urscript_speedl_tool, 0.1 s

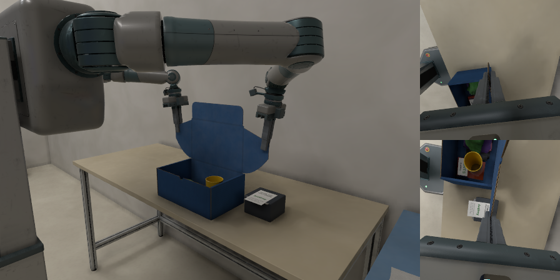R 211 265 1030, -10 99 10, 68 0 73, 2. L -155 266 1373, 10 99 -9, 68 0 73, 6. Base. Camera 528, 0 23 97, 100 0 0

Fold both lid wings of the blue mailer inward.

speedl(in_tool([0.000, 0.000, 0.000, 0.00, 0.00, 0.00]), a=5) # right
rq_move(248) # right
speedl(in_tool([0.000, 0.000, 0.000, 0.00, 0.00, 0.00]), a=5) # left
rq_move(249) # left
set_base([0.000, 0.000, 0.00])
